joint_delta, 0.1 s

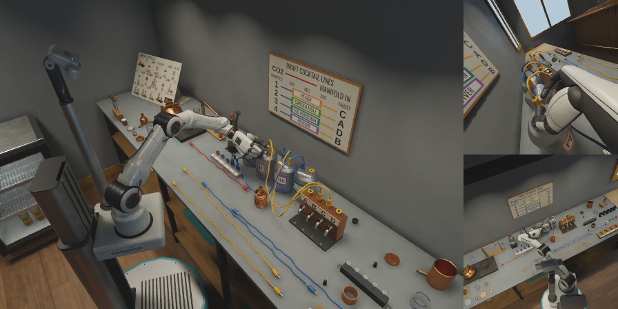R joints -42 53 71 -101 93 165, 778 288 1008, 87 -11 -47, -10 -99 4, 9, tips 25 45 153, 25 89 155, 9 62 104, -14 57 93, -30 55 84. Torso joints 540. Base. Camera 358 -1015 2029, 13 78 -61, 98 -21 -6

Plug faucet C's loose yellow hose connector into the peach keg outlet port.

R510516474499492491505t499496501i499503501m500500502r500500501l500500501
